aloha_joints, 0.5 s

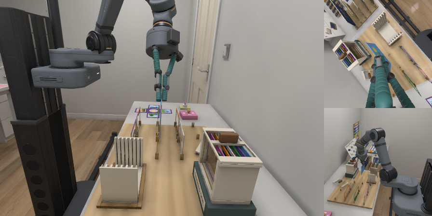R joints -3 40 22 110 -49 42 71, 484 -334 258, 0 -46 -89, -100 1 -1, 6. Torso joints 820. Base. Camera 472 -834 398, 3 94 -33, 100 -2 4
[-0.050, 0.704, 0.383, 1.923, -0.854, 0.739, 1.237, 0.05, 0.820, 0.000, 0.000, 0.000]

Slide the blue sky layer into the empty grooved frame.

[0.124, 0.766, 0.388, 1.952, -0.796, 0.582, 1.070, 0.00, 0.820, 0.000, 0.000, 0.000]
